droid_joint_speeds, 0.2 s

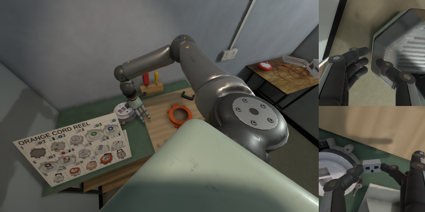R joints 90 41 -113 92 -72 -1 -38, 520 -277 901, -6 -7 -100, -100 1 6, 31, tips 0 -25 145, 23 85 143, 0 24 146, -23 77 145. L joints 19 25 -127 49 -1 -18 -146, 121 283 435, 0 -1 -100, 1 -100 1, 13, tips 0 17 145, 23 -15 147, 0 -15 147, -23 -15 147. Torso joints 818. Base. Head -46 52. Camera 107 -55 1538, 43 -44 -79, -72 -70 0

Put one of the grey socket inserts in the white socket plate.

[0.03, -0.67, -0.05, -0.83, -0.01, 0.28, -0.28, 0.87, 0.000, 0.000, 0.000, 0.000, 0.000, 0.000, 0.000, 0.000, 0.000, 0.000, 0.000, 0.000, 0.00, 0.00, 0.00, 0.01, 0.00, 0.00, 0.00, 0.89, 0.000, 0.000, 0.000, 0.000, 0.000, 0.000, 0.000, 0.000, 0.000, 0.000, 0.000, 0.000, 0.000, 0.000, 0.000, 0.00, 0.00, 0.00]
